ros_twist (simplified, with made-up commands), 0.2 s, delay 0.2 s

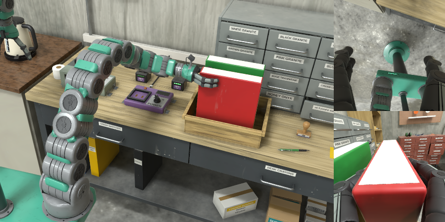R 610 -651 855, -5 -100 -4, -100 5 0, 58, tips 0 -37 145, 12 38 147, -12 38 147. L 493 233 879, 0 1 -100, 13 -99 -1, 126, tips 0 75 145, 12 -74 147, -12 -74 147. Camera -753 -781 1648, 79 20 -58, 26 -97 2

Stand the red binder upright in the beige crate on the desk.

right_twist: {linear: {x: 0.003, y: 0.004, z: 0.001}, angular: {x: 0.00, y: 0.00, z: 0.00}}
right_gripper: {position: 0.068}
right_thumb: {thumb_x: 0.000, thumb_y: 0.006, thumb_z: 0.000}
right_index: {index_x: 0.000, index_y: 0.000, index_z: 0.000}
right_middle: {middle_x: 0.000, middle_y: 0.000, middle_z: 0.000}
left_twist: {linear: {x: 0.000, y: 0.000, z: 0.000}, angular: {x: 0.00, y: 0.00, z: 0.00}}
left_gripper: {position: 0.126}
left_thumb: {thumb_x: 0.000, thumb_y: 0.000, thumb_z: 0.000}
left_index: {index_x: 0.000, index_y: 0.000, index_z: 0.000}
left_middle: {middle_x: 0.000, middle_y: 0.000, middle_z: 0.000}
